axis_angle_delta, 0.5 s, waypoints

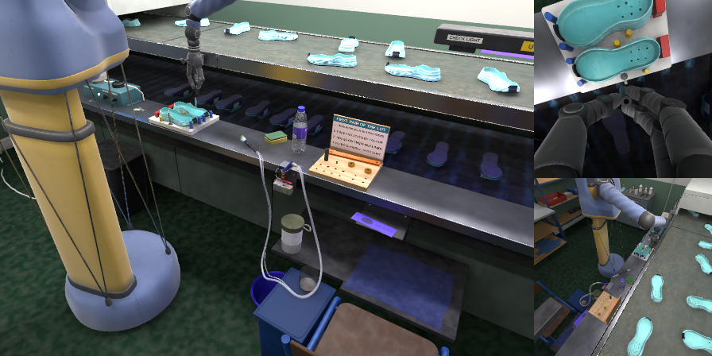R 667 -173 921, 3 3 -100, 56 83 4, 2, tips 0 -13 176, 15 14 178, -15 9 178. Base. Camera -1010 -1080 1562, 80 24 -55, 30 -95 1

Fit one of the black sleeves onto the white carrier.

position: 0.2 0.4 -0.7; rotation: 0.22 0.01 -0.98 1.0; gripper: 0.0; thumb: 0.0 0.6 -0.3; index: 0.0 -0.8 -0.3; middle: 0.0 -0.2 -0.1
base: 0.0 0.0 0.0
